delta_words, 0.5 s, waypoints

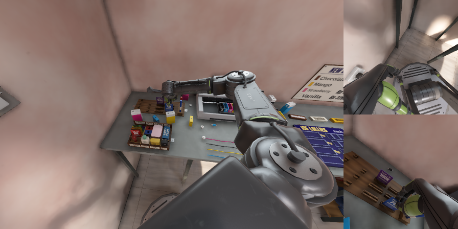R -19 520 568, -1 100 2, 13 -2 99, 0, tips 15 41 124, 24 53 125, 6 53 126, -10 40 62, -21 39 56. L -206 788 -106, 67 74 -4, 53 -52 -67, 96, tips 15 12 123, 21 -106 124, 4 -106 125, -13 -107 122, -28 -104 102. Base. Head -33 48. Camera 1419, 0 74 67, 100 0 0

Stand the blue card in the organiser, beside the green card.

R left 38 up 57 near 36 tipleft 2t501512496i499495498m499493497r500500496l500501497 L right 0 B500500500
